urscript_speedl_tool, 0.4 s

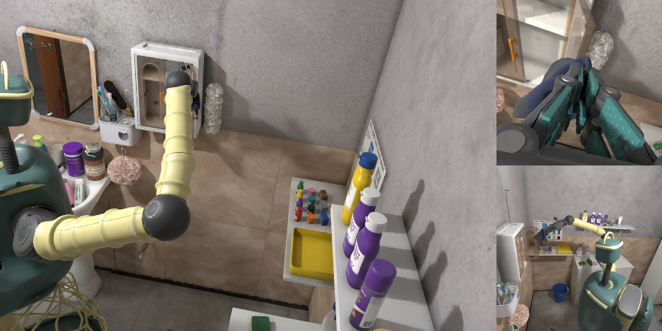R -153 601 1390, 7 46 89, 100 1 -9, 5. Base. Camera 2110, 6 55 83, 99 -11 0

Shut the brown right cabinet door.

speedl(in_tool([0.055, 0.115, 0.106, 0.01, -0.02, -0.01]), a=5)
rq_move(246)
set_base([0.000, 0.000, 0.000])
